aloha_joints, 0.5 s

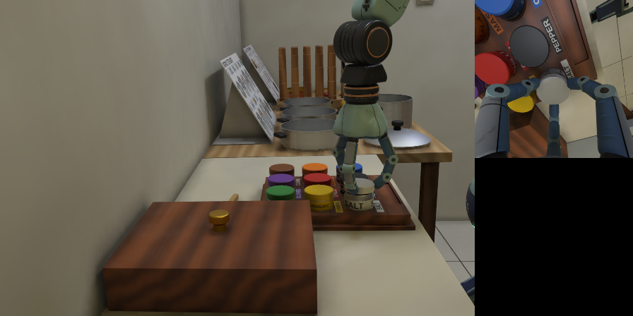R joints -33 10 129 -10 32 -89, 283 196 76, 1 1 -100, -64 76 0, 48, tips 0 -33 145, 28 16 145, -26 16 145. Torso joints 193. Base. Camera 299 1046 367, 23 -93 -27, -97 -23 -6
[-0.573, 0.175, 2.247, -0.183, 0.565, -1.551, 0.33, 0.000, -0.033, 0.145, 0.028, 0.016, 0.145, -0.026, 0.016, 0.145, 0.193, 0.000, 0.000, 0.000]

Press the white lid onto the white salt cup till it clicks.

[-0.567, 0.237, 2.256, -0.205, 0.495, -1.530, 0.23, 0.000, -0.002, 0.130, -0.009, -0.007, 0.120, 0.009, -0.006, 0.121, 0.193, 0.000, 0.000, 0.000]
